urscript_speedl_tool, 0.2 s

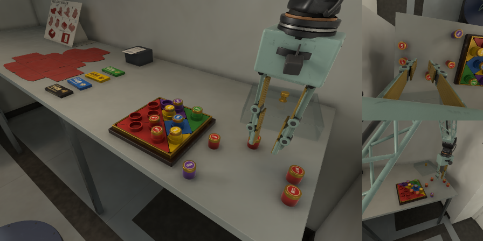R 207 311 377, -2 100 0, -79 -2 61, 42. Base. Camera 1236, 1 57 82, 100 -1 0

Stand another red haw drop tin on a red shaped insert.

speedl(in_tool([-0.049, -0.225, 0.061, 0.00, 0.00, 0.00]), a=5)
rq_move(194)
set_base([0.000, 0.000, 0.00])
